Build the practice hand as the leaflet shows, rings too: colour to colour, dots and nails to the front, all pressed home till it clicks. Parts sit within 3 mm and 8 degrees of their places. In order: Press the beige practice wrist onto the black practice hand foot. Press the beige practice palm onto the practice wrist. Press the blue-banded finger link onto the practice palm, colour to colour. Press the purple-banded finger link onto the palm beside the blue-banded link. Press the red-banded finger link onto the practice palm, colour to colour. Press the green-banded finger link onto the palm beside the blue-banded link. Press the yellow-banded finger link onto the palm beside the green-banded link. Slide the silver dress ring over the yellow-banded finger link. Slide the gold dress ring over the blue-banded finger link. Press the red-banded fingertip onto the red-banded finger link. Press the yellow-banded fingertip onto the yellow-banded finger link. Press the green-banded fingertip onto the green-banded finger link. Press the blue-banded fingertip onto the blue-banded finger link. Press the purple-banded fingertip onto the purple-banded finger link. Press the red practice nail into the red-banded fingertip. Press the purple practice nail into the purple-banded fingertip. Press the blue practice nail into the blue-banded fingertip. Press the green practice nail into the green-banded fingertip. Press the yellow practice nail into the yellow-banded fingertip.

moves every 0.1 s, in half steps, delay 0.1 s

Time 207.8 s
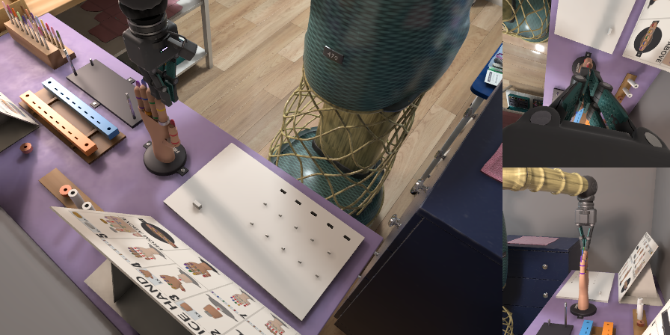C555 R461636391500600500436500423004e421575505

R500506500
R500512500
R500516500
R500520500
R500520500
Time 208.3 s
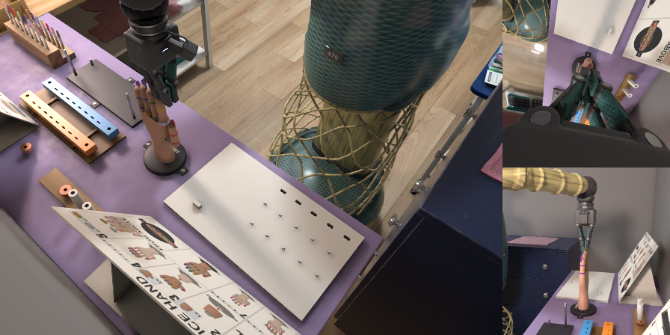C555 R461637391500600500436500423004e421575505

hold
R498512500
R498504500e496510501
R498500500
R500496500
hold
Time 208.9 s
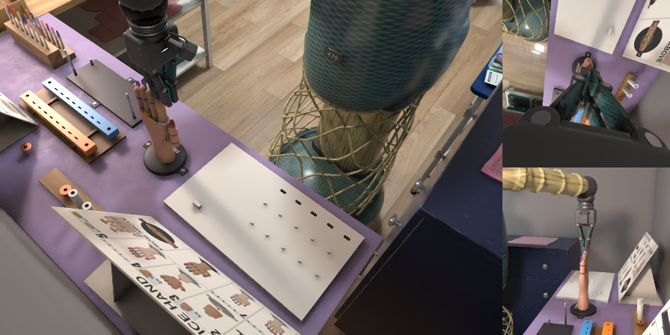C555 R461636391500600500436500423004e421576505

hold
R502500500
hold
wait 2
R500498500500500500524
hold
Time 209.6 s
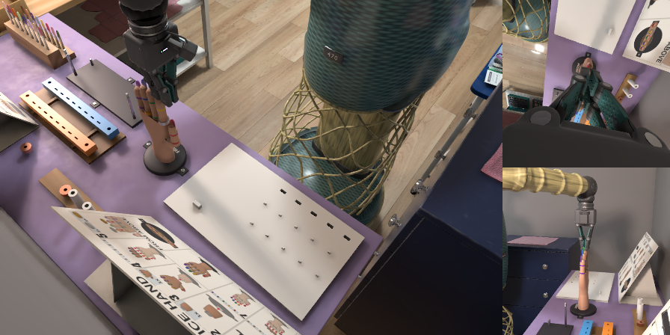C555 R461637391500600500436500423004e421576505

hold
hold
R502496500
R500484500
R502466502
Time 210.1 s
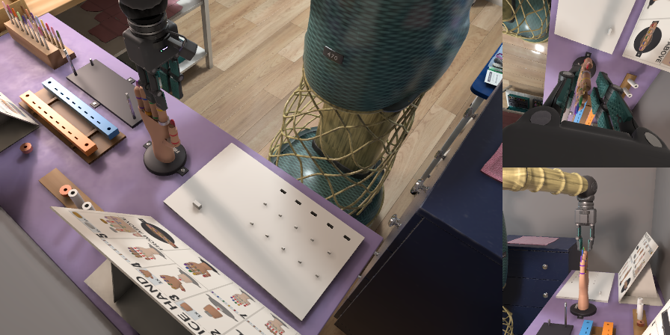C555 R461636392500600500436500423030e421576505

R507448507
R515434516e510480513
R522422527e513476520
R529420534e516470526
R532424536e516470526
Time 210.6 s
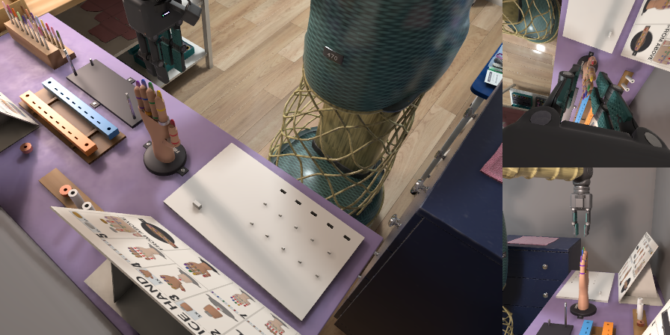C555 R464619396500600500436500423030e424570509

R529434534e514474524
R525450531e511480521
R520466525e508486515
R515482518e505494509
R510492511
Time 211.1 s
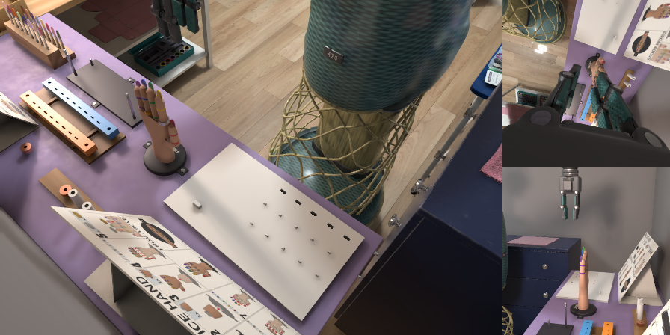C555 R471605404500600500436500423030e427564515

hold
R502498500
hold
hold
hold
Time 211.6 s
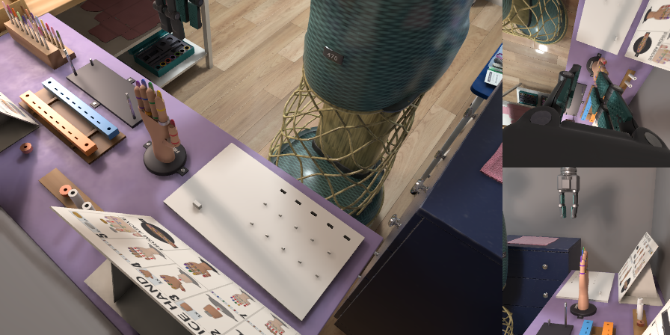C555 R472604405500600500436500423030e427564516

hold
hold
hold
hold
hold
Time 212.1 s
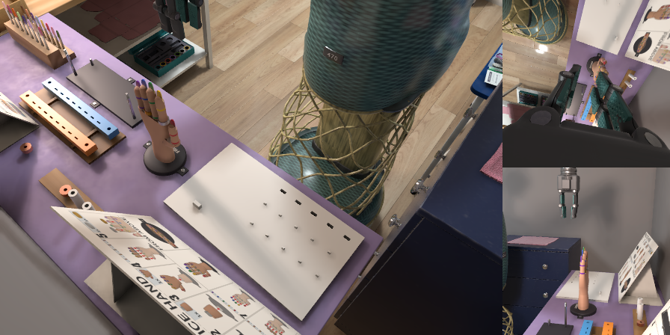C555 R472605405500600500436500423030e427564516

hold
hold
hold
hold
hold
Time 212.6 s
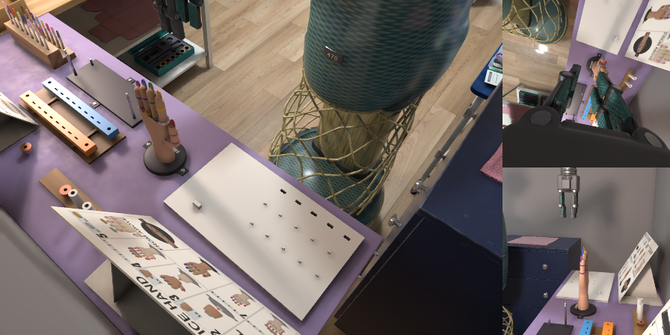C555 R472605405500600500436500423030e427564516

done
